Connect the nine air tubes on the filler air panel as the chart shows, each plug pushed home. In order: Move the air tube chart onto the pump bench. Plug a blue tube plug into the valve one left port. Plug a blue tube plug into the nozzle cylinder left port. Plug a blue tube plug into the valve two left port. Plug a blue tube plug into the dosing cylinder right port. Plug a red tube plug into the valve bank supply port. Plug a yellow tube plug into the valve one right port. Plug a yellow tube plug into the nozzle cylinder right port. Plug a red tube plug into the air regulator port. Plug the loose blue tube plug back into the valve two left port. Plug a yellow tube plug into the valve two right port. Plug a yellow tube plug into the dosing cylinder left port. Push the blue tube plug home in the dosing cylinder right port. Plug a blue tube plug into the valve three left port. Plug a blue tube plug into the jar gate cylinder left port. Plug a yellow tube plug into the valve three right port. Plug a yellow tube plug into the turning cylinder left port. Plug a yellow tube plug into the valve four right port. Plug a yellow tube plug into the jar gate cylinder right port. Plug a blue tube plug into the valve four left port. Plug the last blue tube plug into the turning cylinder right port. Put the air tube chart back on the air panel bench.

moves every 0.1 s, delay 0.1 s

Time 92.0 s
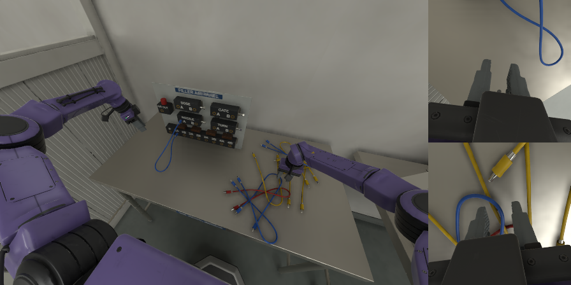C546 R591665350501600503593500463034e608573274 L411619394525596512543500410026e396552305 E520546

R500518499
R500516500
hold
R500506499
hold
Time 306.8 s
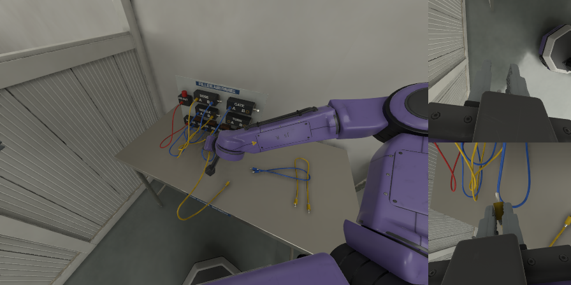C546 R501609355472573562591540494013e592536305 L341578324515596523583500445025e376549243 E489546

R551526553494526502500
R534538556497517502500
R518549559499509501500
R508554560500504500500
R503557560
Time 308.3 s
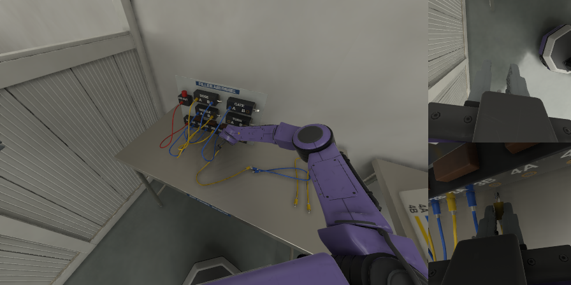C546 R520655412492578562583540461013e572571322 L341578324515596523583500445025e376549243 E489546

R500502501
hold
hold
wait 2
R501499502
R503499505
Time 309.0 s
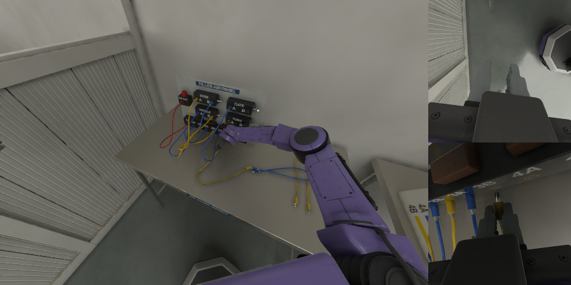C546 R520656413491577563583541461013e571573322 L341578324515596523583500445025e376549243 E489546

R504499507
R504500509
R504500509501499500500
R505500510
R505500511
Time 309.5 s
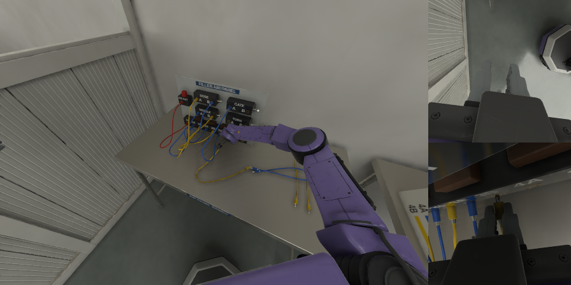C546 R521656416491577563583541461013e570574322 L341578324515596523583500445025e376549243 E489546

R506500513
R506500514
R507500515
R507500515
R507500515
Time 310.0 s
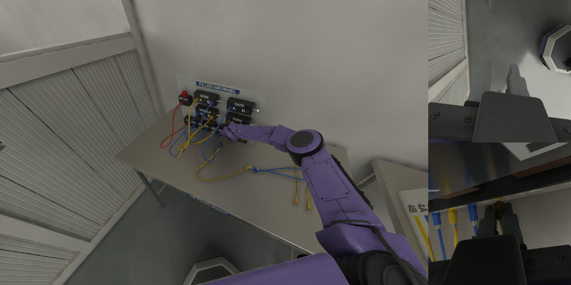C546 R522656419491578562583541462013e570576323 L341578324515596523583500445025e377549244 E489546

hold
R506500512
R504500507
R501500502
R501500501
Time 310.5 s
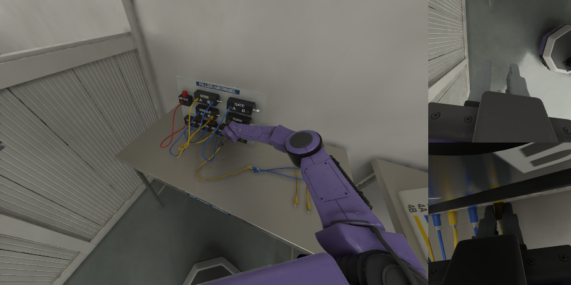C546 R522656419490578562583540462013e570577323 L341578324515596523583500445025e377549244 E489546

hold
hold
hold
hold
hold
R501500501500501500512
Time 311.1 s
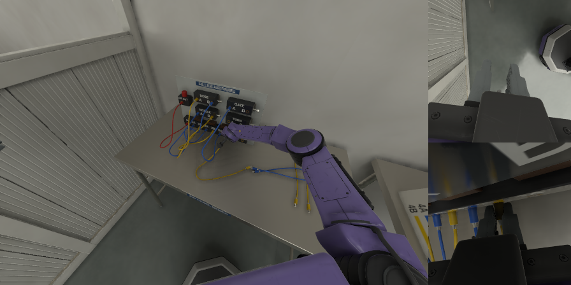C546 R522656418491577563583541462013e570575322 L341578324515596523583500445025e377549243 E489546

hold
hold
hold
R500495495
R500486486
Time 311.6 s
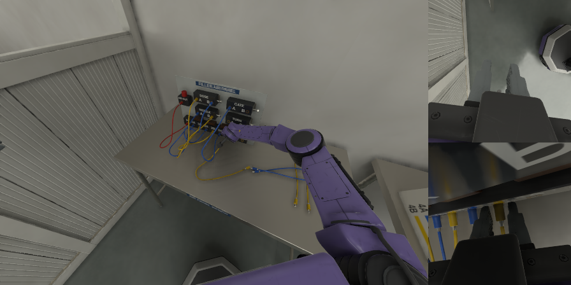C546 R522656418491577563583541461025e570575322 L341578324515596523583500445025e376549243 E489546

R500476474
R498467461
R505467452500507499500
R519473446499518498500
R534483446497529496500
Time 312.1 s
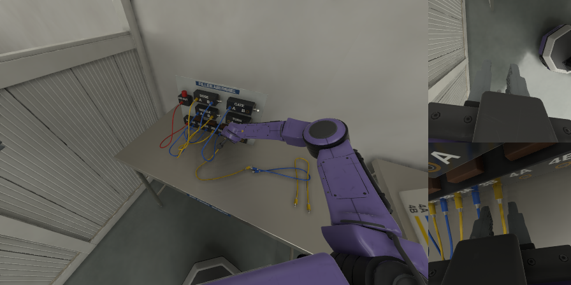C546 R522647407493577563582541460025e577565321 L341578324515596523583500445025e376549243 E489546

R545492450496537496500
R551498454496541496500
R554501456495543496500e504486495
R554502456495544496500e503490496
R553502455494544496500
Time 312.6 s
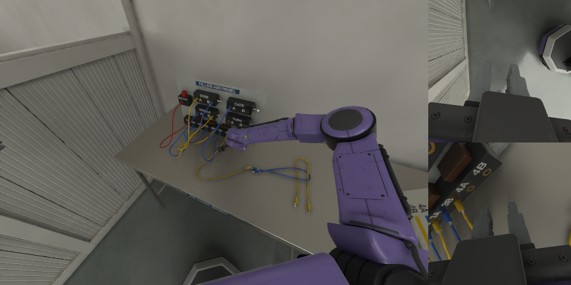C546 R539644389524579556556535425025e582554317 L341578324515596523583500445025e376549243 E489546

R552502454494544497500
R552502454494544497500
R551502453493544498500
R550502453493544499500
R549502453493544500500
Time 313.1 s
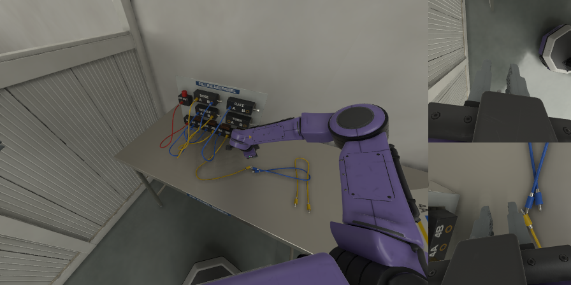C546 R558645373551581528509528404025e585552316 L341578324515596523583500445025e376549243 E489546

R548502452493544501500
R547502452494544501500
R546502452494544502500
R544502453494544502500
R544502453494544503500
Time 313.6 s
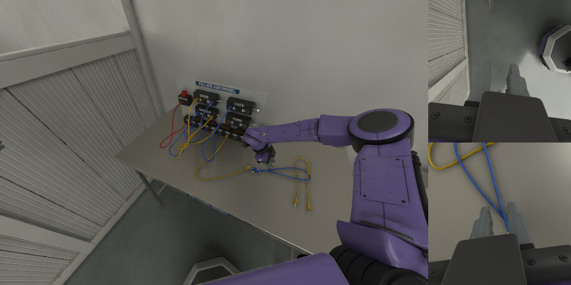C546 R576645356555583492455521413025e594552312 L341578324515596523583500445025e376549243 E489546

R542502453495544504500
R542502454495543504500
R541502454496543505500
R541502456496543505500
R539503457497543505500
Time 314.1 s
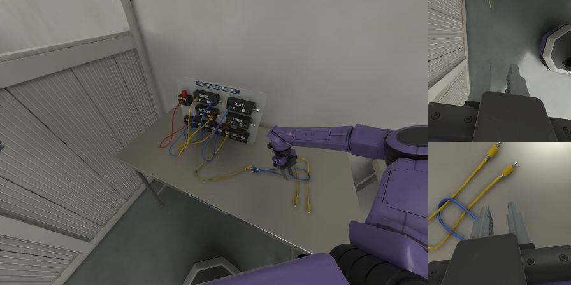C546 R592646339536584461415513449025e610555302 L341578324515596523583500445025e376549243 E489546

R538505459497543505500
R535511461498541505500
R532517465499539505500
R528525469500537505500
R524531473500535505500
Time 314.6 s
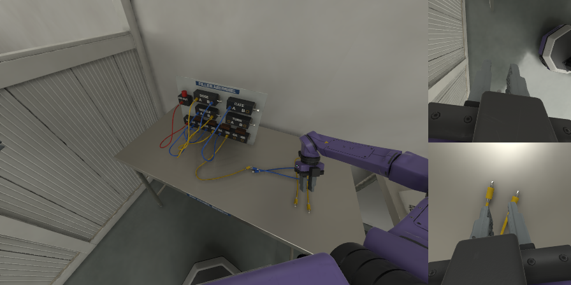C546 R606649324504585448400505500025e627565283 L341578324515596523583500445025e376549243 E489546

R520533478500530504500
R516529483500524503500
R511521488500517502500
R506512493
hold
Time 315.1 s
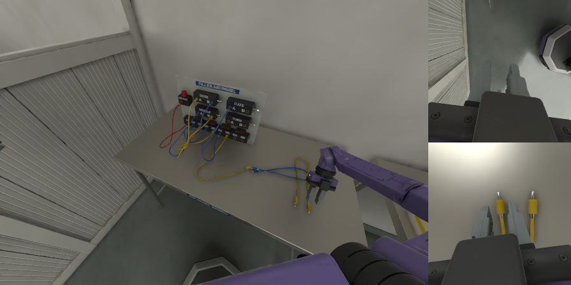C546 R613660317482585450406500535025e633579269 L341578324515596523583500445025e376549243 E489546

R501502499
hold
hold
hold
R499505499
R497511498499500501500
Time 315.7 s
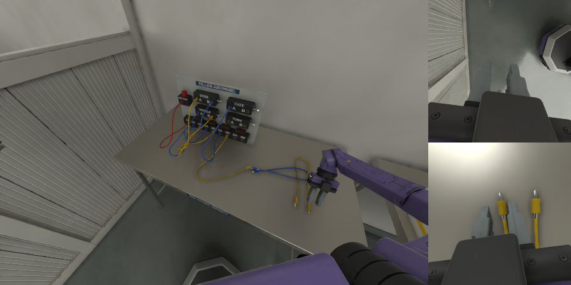C546 R613661316481585451407500537025e633581267 L341578324515596523583500445025e376549243 E489546

R497515498
R498517499
R499517499499500500500
R499517500
R499512500
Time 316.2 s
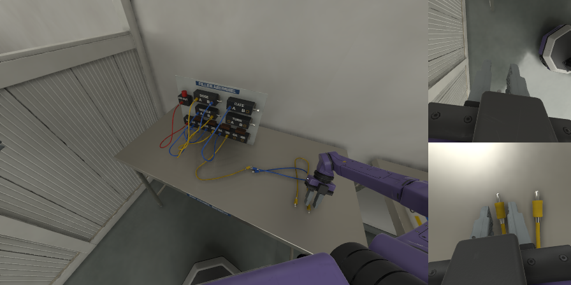C546 R612666316480584449407500537025e632576272 L341578324515596523583500445025e376549243 E489546

hold
hold
hold
hold
R501500500500500500475
hold
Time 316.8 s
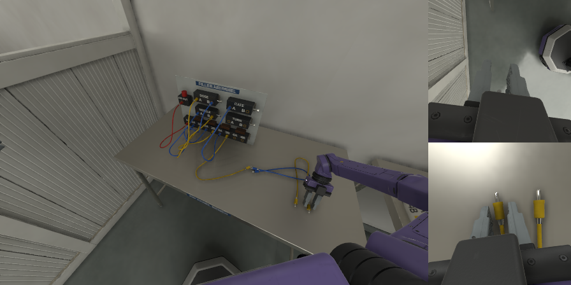C546 R612669316480584449407500537025e631573277 L341578324515596523583500445025e376549243 E489546

hold
R500500500
R500499500
R500491501
R499481503500498501500
R497468509501492502500
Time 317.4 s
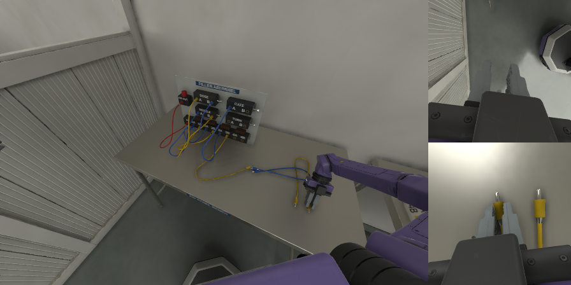C546 R612668316480584449407500537013e631573276 L341578324515596523583500445025e376549243 E489546

R495458516501485503500
R492456524502476504500e492477520
R491458531501471505500e484466534
R489462535501467506500
R487466536500466506500
